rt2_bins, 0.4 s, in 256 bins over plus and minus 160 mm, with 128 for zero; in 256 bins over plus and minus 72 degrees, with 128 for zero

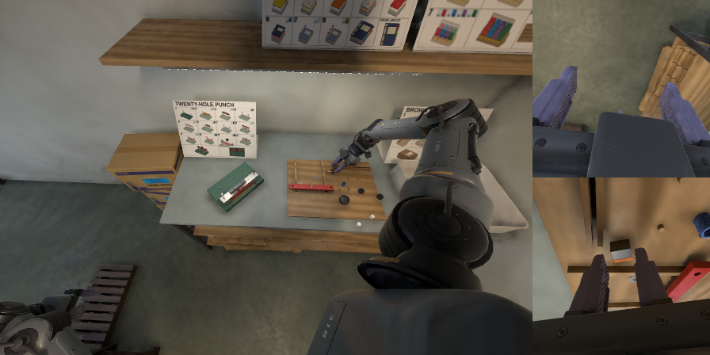R 209 -711 49, 27 31 -91, -75 66 0, 31. L 604 303 151, 0 0 -100, 58 -82 0, 94. Base. Camera 200 -56 811, 31 -44 -85, -82 -57 0

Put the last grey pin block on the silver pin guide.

0 132 133 115 128 128 128 171 128 128 128 128 128 128 0 128 128 128
